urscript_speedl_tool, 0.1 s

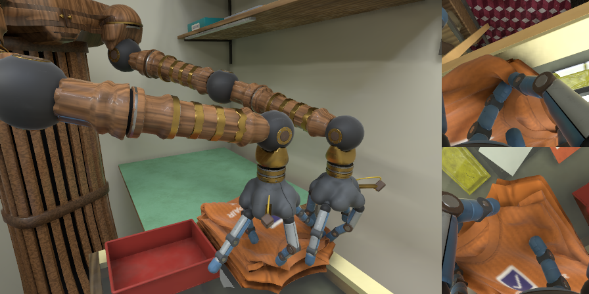R 96 409 559, -2 100 5, -55 -5 84, 66, tips 0 -42 179, 146 0 158, 0 44 179, -144 0 160. L 274 437 639, -2 100 5, 74 5 -67, 0, tips 0 0 176, 115 0 177, 1 -20 176, -115 0 177. Base. Camera 1377, -1 28 96, 100 3 0

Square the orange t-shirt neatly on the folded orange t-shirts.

speedl(in_tool([0.057, 0.063, -0.075, 0.06, 0.00, 0.07]), a=5) # right
rq_move(131) # right
set_thumb([0.000, -0.053, 0.000]) # right
set_index([0.000, 0.000, 0.000]) # right
set_middle([-0.001, 0.053, -0.001]) # right
set_ring([0.000, 0.000, 0.000]) # right
speedl(in_tool([0.000, 0.000, 0.000, 0.00, 0.00, 0.00]), a=5) # left
rq_move(255) # left
set_thumb([0.000, 0.000, 0.000]) # left
set_index([0.000, 0.000, 0.000]) # left
set_middle([0.000, 0.000, 0.000]) # left
set_ring([0.000, 0.000, 0.000]) # left
set_base([0.000, 0.000, 0.00])
